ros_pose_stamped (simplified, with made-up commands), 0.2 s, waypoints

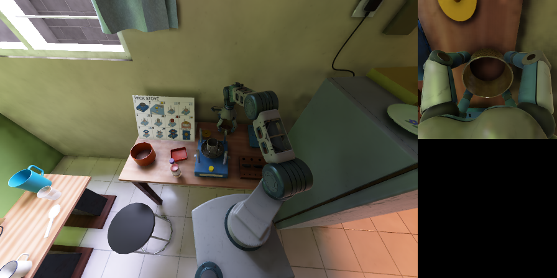R 656 -100 48, 0 0 -100, 49 -87 0, 98, tips 0 -59 158, 59 0 158, 0 58 157, -58 0 158. Base. Head -11 52. Camera 13 149 770, 60 -12 -79, -19 -98 0
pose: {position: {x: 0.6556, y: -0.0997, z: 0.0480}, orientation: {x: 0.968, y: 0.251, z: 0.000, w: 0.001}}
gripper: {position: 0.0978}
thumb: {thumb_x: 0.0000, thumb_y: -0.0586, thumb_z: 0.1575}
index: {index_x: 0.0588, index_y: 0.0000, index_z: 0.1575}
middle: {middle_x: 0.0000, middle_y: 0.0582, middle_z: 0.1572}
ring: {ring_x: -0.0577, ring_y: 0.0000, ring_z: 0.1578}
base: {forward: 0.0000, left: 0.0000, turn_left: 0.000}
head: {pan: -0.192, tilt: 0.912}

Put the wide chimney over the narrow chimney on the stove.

pose: {position: {x: 0.6556, y: -0.0996, z: 0.0488}, orientation: {x: 0.968, y: 0.251, z: 0.000, w: 0.001}}
gripper: {position: 0.0793}
thumb: {thumb_x: 0.0000, thumb_y: -0.0420, thumb_z: 0.1550}
index: {index_x: 0.0338, index_y: 0.0000, index_z: 0.1536}
middle: {middle_x: 0.0000, middle_y: 0.0338, middle_z: 0.1533}
ring: {ring_x: -0.0345, ring_y: 0.0000, ring_z: 0.1538}
head: {pan: -0.190, tilt: 0.912}
